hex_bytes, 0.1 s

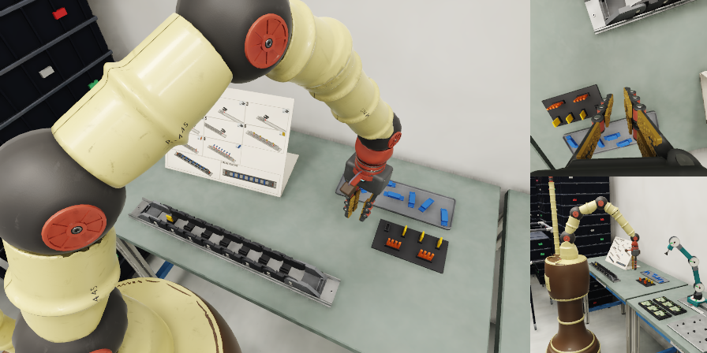R 183 721 498, -1 100 1, -75 -1 66, 22. Base. Camera 824, -6 75 66, 100 8 0

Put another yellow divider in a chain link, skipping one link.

7556C68107FE804747D55800800800
